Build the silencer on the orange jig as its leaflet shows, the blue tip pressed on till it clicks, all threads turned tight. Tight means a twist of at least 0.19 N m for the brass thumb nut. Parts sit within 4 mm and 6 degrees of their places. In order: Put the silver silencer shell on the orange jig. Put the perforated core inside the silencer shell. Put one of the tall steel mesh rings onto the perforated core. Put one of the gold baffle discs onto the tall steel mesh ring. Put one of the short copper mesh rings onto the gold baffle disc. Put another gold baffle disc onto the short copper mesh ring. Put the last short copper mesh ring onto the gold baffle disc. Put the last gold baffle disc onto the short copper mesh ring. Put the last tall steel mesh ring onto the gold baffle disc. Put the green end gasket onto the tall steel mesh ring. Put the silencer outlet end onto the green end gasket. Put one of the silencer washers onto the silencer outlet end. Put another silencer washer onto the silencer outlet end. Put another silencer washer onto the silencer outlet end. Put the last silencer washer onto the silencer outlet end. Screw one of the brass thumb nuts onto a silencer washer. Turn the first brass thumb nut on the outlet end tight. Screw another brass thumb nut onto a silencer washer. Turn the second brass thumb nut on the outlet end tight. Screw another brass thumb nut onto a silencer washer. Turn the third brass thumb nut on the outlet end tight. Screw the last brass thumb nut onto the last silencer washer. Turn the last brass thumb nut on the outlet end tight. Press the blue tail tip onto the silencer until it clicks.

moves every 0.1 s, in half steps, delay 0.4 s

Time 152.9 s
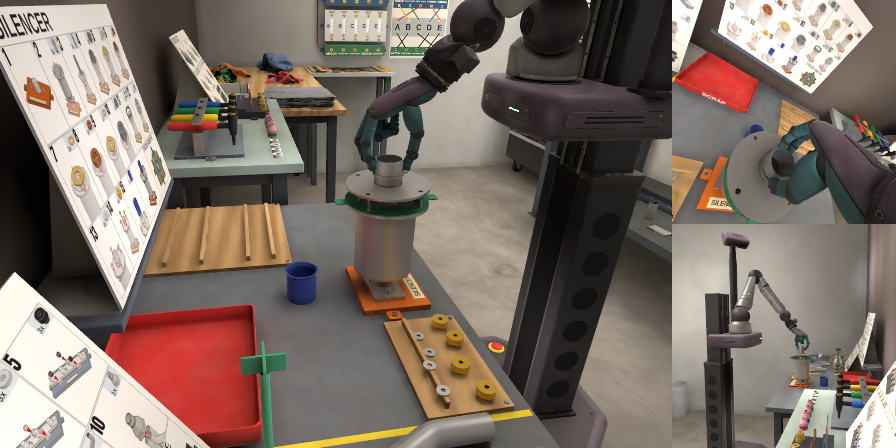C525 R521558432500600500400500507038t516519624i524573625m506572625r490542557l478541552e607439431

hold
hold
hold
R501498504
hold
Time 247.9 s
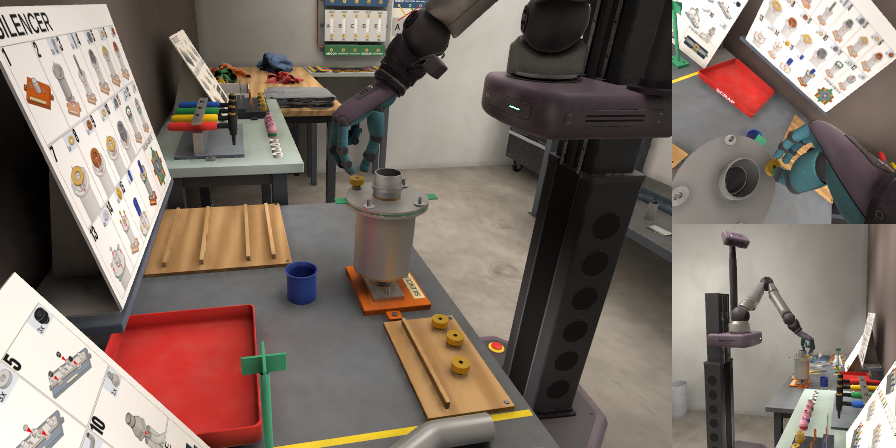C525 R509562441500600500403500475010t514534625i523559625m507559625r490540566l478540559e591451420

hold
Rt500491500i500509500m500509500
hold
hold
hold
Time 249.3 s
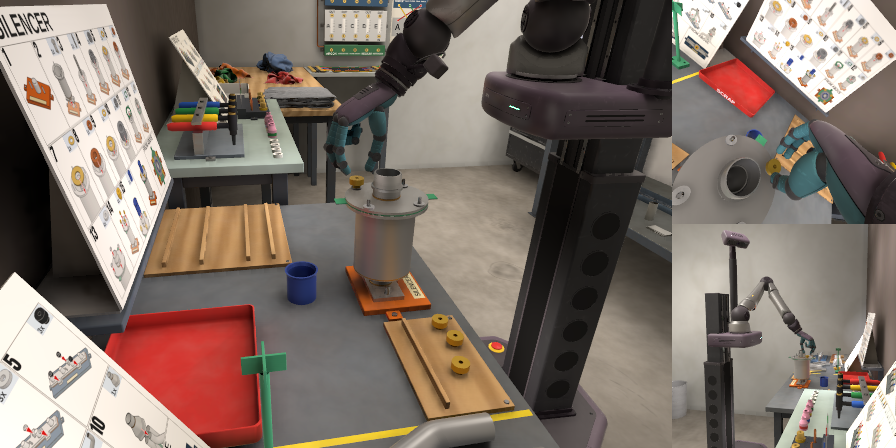C525 R509562441500600500403500475028t515526625i523568625m507568625r490540566l479539559e591451420

R555452432500496500500e570430569
R569478413500494500500
R576510403500494500500
R577534400500494500500
R575556405500494500500
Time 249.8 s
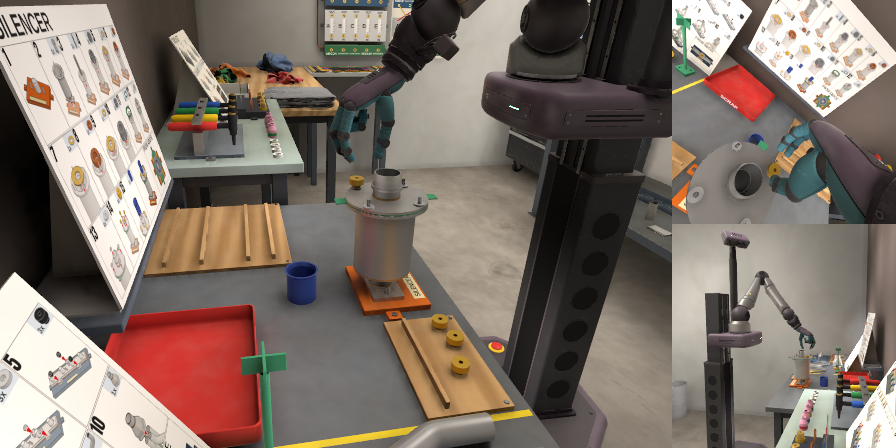C525 R512554436501600500403500474035t515522625i523572625m507572625r490540566l479539559e596442428

R569572413500494500500e575582428
R561588424498494501500e575608416
R554600434e574624416
R546608443498496501500e566632425
R541614448500496500500e559634437
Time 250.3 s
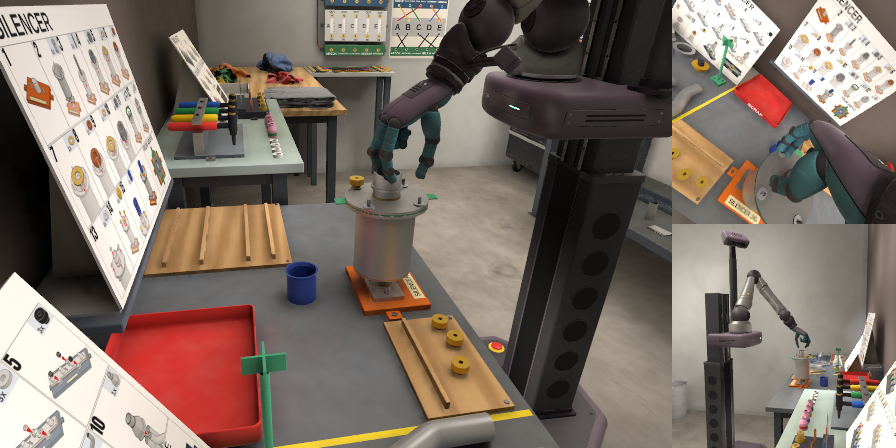C525 R527559416500600500405500470035t515522625i523572625m507572625r490540566l479539559e609439431

R540618451e552632449
R540618451500496500500
R539614453
R535606456
R528584467498498501500
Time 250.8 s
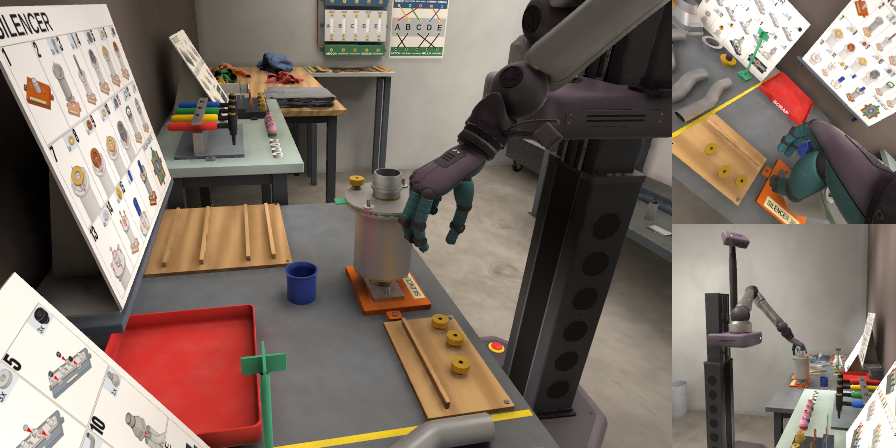C525 R538580402500600500406500467035t515522625i523572625m507572625r490540566l479539559e624464414

R521560477
R511532488
hold
hold
hold
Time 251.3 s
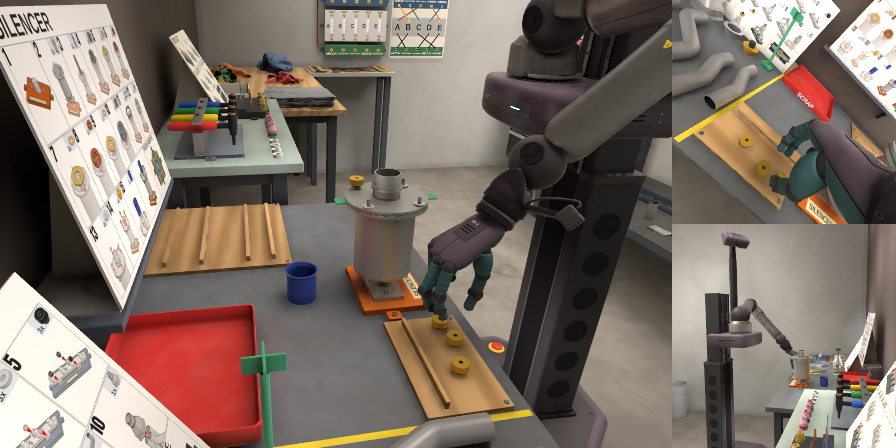C525 R545602393500600500406500465035t515522625i523572625m507572625r490540566l479539559e632487408

R501500502
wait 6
R499498502
hold
hold
R499510502
R497520503
R497532503e501540496
R499536502e501540496
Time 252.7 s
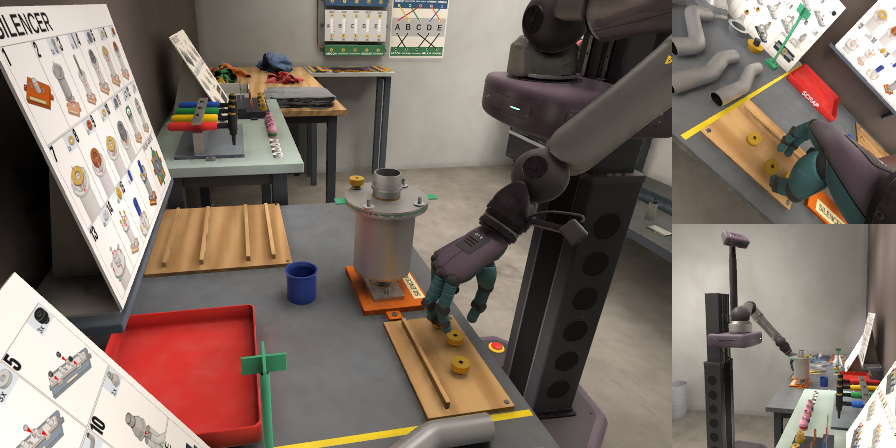C525 R546605392500600500406500465035t515522625i523572625m507572625r490540566l479539559e633491408

R500532500e501538498
R501526502e499530498
R501516502e502518499
Re500510500
hold
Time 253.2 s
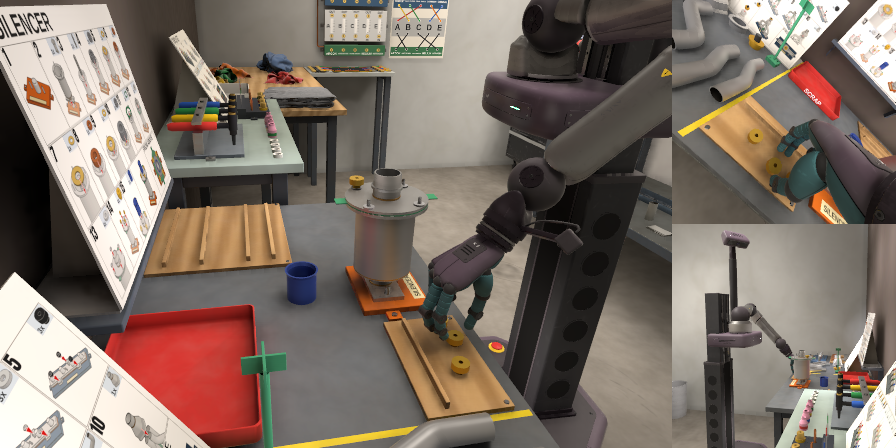C525 R545609392500600500406500465035t515522625i523572625m507572625r490540566l479539559e633496407

hold
hold
Rt500507500i500496500m500495500
hold
Ri500496500m500495500
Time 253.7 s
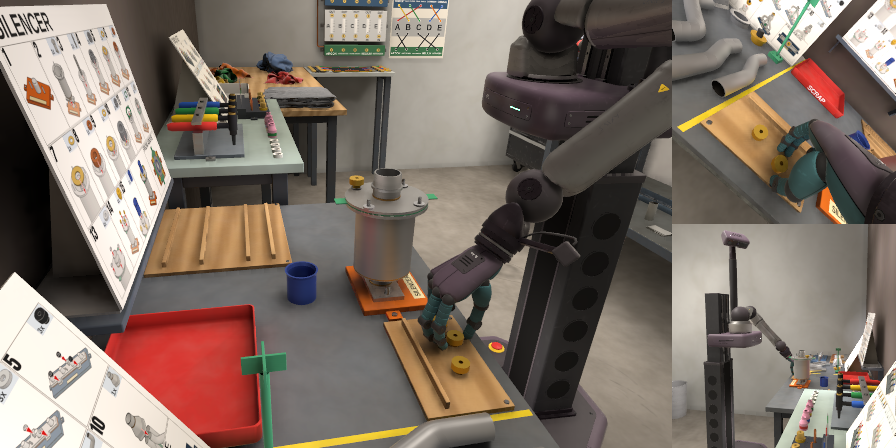C525 R546613392500600499406500465035t515522625i523572625m507572625r490540566l479539559e634500407

Rt500505500i500496500m500495500
Rt500505500i500496500m500495500
Rt500505500i500496500m500495500
Rt500503499i500499500m500499500
Rt501509497i500497499m499497498r500500499l500500499
Rt501514495i499495498m499495497r500500497l500500497
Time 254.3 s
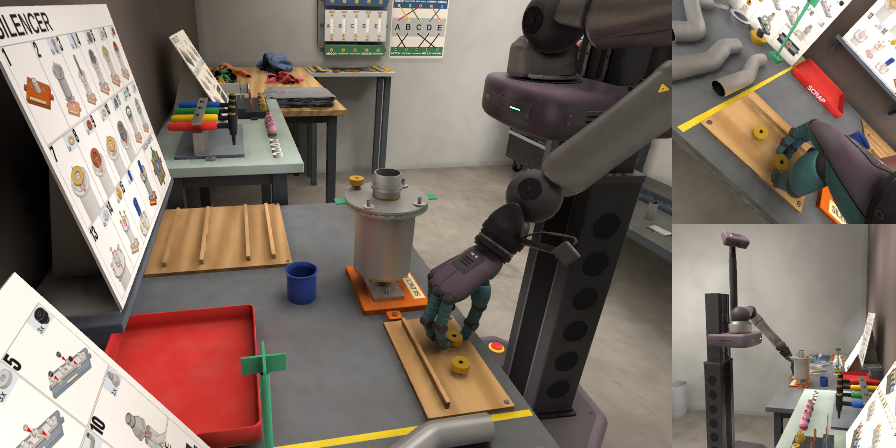C525 R546613392500600500406500465023t515529625i523567625m507566625r490540566l479539559e634500407

Rt501515495i499493498m499494497l501500497
Rm500493498r500500497
Rt501513496i499492498r500500497l501501498
Rl500500498
Rm500493497r500500497l500500498
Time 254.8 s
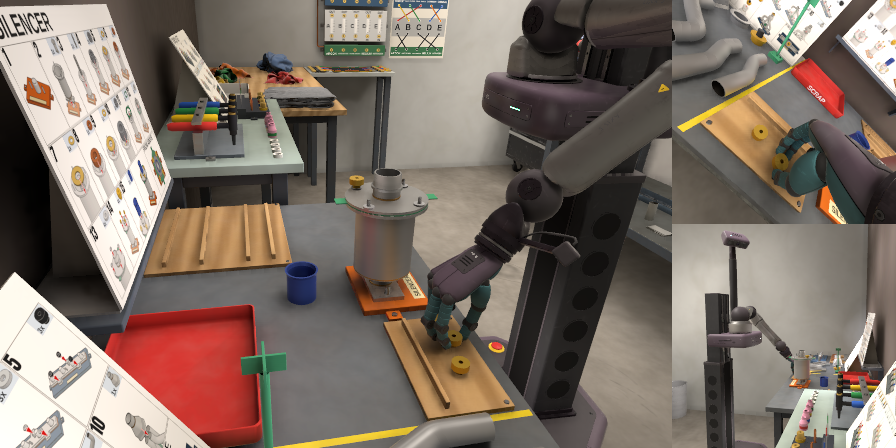C525 R545613392500600500406500465019t515531624i524566625m506564625r490540565l479539558e634500407

Rr500500497l500500498
hold
Rr500501498l500501498
R499492502
R499478502
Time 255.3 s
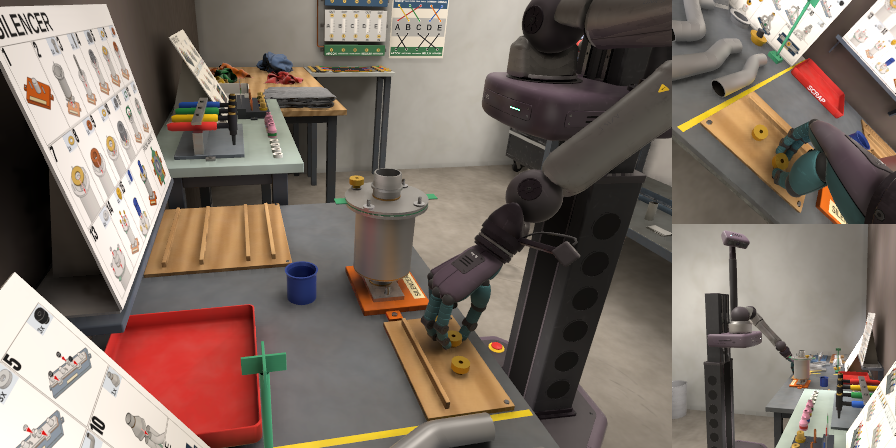C525 R545613392500600500406500465018t515532624i524566625m506564625r490540561l479540555e634500407

R494452508500504500500r499501499l500501499
R487422514499510498500e476404503
R476396524499520498500e455370509
R465382531500530500500r500501499
R459378537500536500500
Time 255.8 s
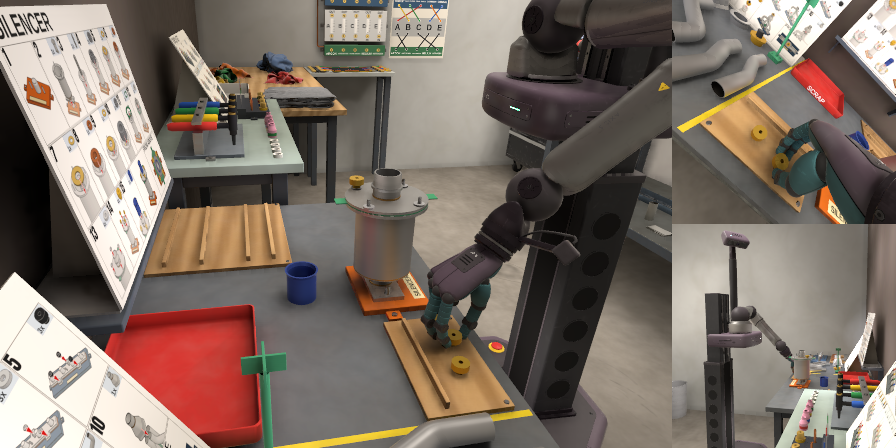C525 R545612392500600500406500465018t515532624i524566625m506564625r491541558l479541552e634499407

R454378543500538500500
R453378545500540500500
R453378545502540499500
R451384546502542499500
R449398546502542499500
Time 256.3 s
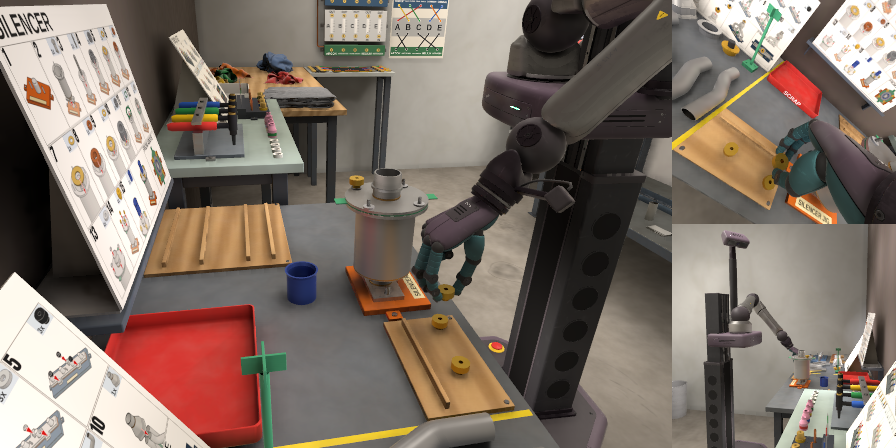C525 R540592396500600499402500479018t515532624i524565625m506564625r490542556l478542551e624474410

R447420549500544500500
R447446549500544500500t500513497r500501499
R447462549500546500500
R447470549500546500500
R449472546500546500500
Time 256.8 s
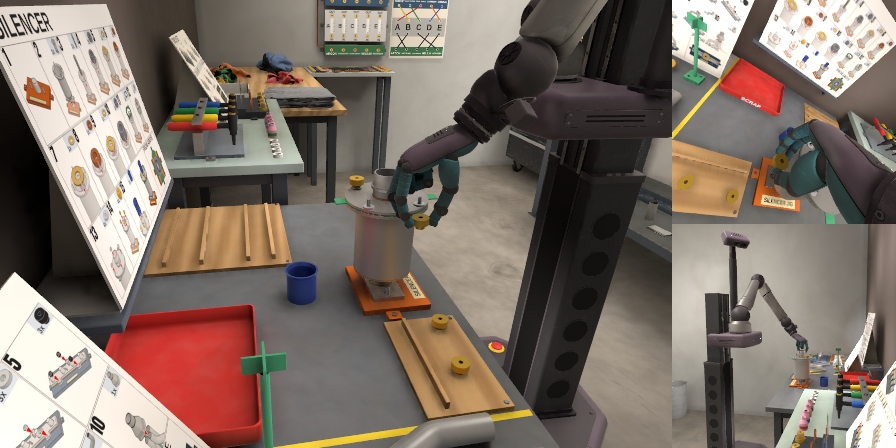C525 R530568406500600500400500509018t515532624i524565625m506564625r490542556l478542551e605444426

R451474547500544500500
R459486539500536500500
R471502529500526500500
R482512518500516500500
R493510510
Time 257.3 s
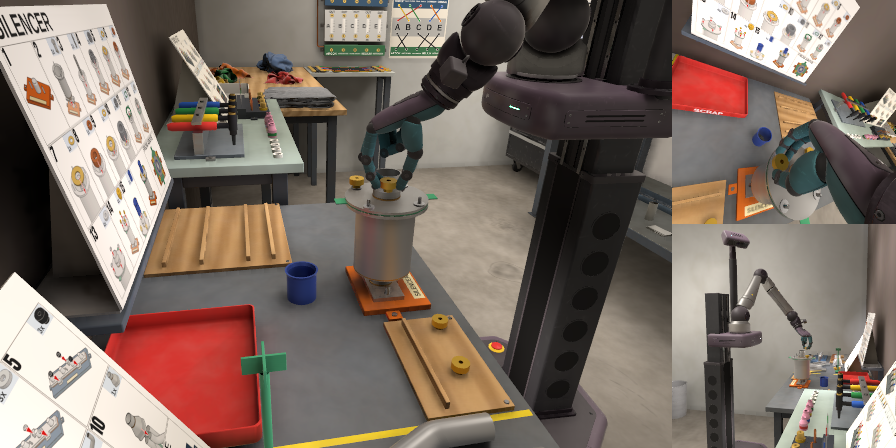C525 R519559415500600499409500540018t515531625i524565625m506564625r490543556l478542551e595438432

hold
hold
hold
hold
hold
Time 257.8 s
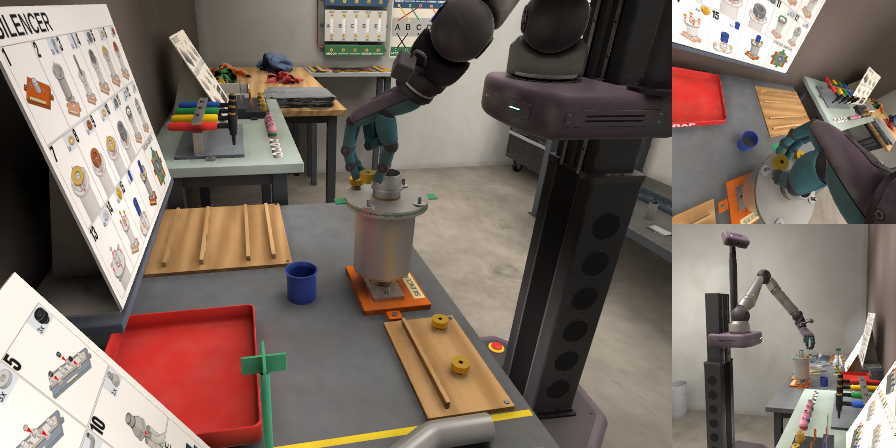C525 R512558420500600500418500557018t515531625i524565625m506564625r490543556l478542551e590440431

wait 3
R504508499
R507518496
R507526496
R506526498e492516486
R502520501
R501516502
R501510502
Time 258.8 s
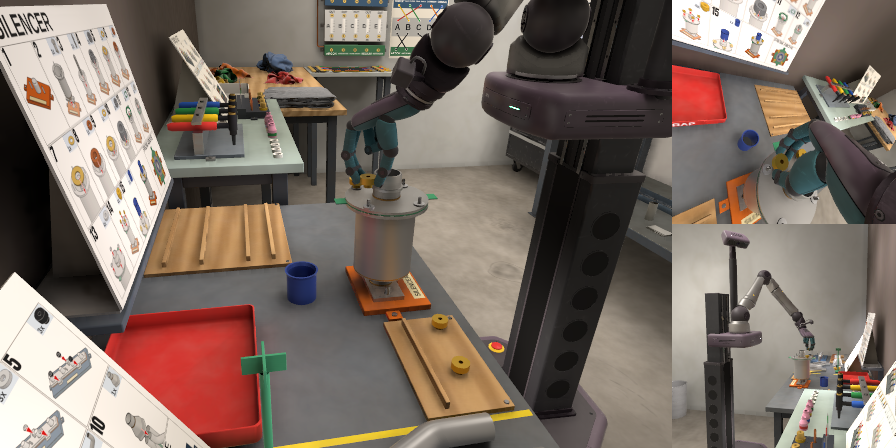C525 R513561420500600500418500557018t515531625i524565625m506564625r490543556l478542551e590441429

R501508502
R503508503
R503508503
R503508503
R501508502
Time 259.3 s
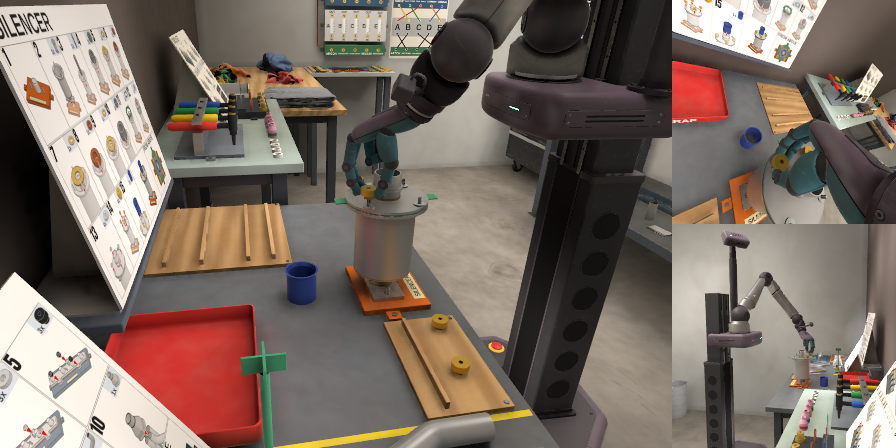C525 R513565420500600500418500557018t515531625i524565625m506564625r490543556l478542551e589444427

hold
hold
hold
Rt501511497i499495499m500496499
Rt500504499i500498499m500499499
